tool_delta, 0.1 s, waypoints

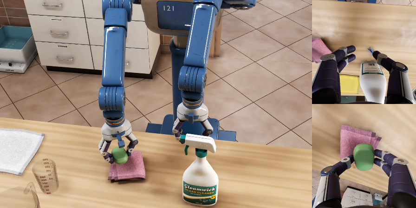R -166 1037 952, -1 100 -1, -94 -1 -34, 43, tips 0 -30 146, 12 30 147, -12 30 147. L 69 987 967, 0 100 0, 98 0 -19, 40, tips 0 30 145, 12 -28 147, -12 -28 147. Camera 1113, -3 66 75, 100 5 0

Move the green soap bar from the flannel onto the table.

R501504498500499521486t500512497i500490497m500490498 L500500501500500500501t500500500i500499500m500500501
